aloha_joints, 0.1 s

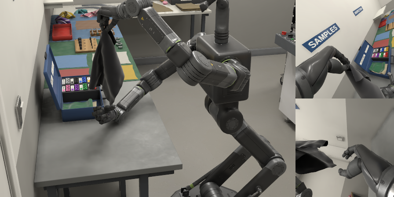R joints 54 12 -73 60 32 43 137, 558 101 1021, -21 78 59, 96 26 -1, 44, tips 15 18 124, 24 76 126, 6 76 125, -10 41 66, -21 40 59. L joints 119 37 -71 76 107 -62 -1, 542 89 1374, 32 -38 -87, -56 66 -50, 0, tips 16 -38 125, 25 -50 126, 8 -50 126, -10 -43 56, -22 -42 51. Torso joints 291. Base. Camera 671 1631 1808, -17 -88 -44, -98 19 -1
[2.085, 0.642, -1.234, 1.330, 1.871, -1.077, -0.011, 0.00, 0.016, -0.038, 0.125, 0.025, -0.050, 0.126, 0.008, -0.050, 0.126, -0.010, -0.043, 0.056, -0.022, -0.042, 0.051, 0.941, 0.205, -1.271, 1.041, 0.565, 0.749, 2.396, 0.45, 0.015, 0.018, 0.124, 0.024, 0.076, 0.126, 0.006, 0.076, 0.125, -0.010, 0.041, 0.066, -0.021, 0.040, 0.059, 0.291, 0.000, 0.000, 0.000]

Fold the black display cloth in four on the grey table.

[2.085, 0.642, -1.234, 1.330, 1.871, -1.077, -0.012, 0.00, 0.017, -0.062, 0.115, 0.021, -0.038, 0.121, 0.005, -0.038, 0.120, -0.010, -0.042, 0.056, -0.021, -0.041, 0.052, 0.941, 0.204, -1.271, 1.041, 0.565, 0.750, 2.396, 0.45, 0.015, 0.017, 0.124, 0.024, 0.076, 0.126, 0.006, 0.076, 0.125, -0.010, 0.040, 0.065, -0.021, 0.040, 0.060, 0.291, 0.000, 0.000, 0.000]
